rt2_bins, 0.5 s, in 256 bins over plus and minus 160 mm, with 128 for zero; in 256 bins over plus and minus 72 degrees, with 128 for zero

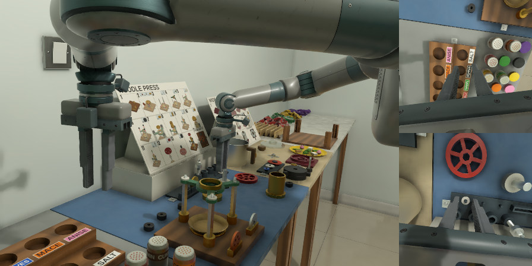R 623 -346 33, 0 0 -100, 4 100 0, 32. L 617 331 190, 0 0 -100, -97 -23 0, 32. Base. Camera 151 808 449, 44 -87 -22, -89 -46 5

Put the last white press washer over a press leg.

0 128 128 124 128 128 128 191 128 128 128 128 128 128 192 128 128 128
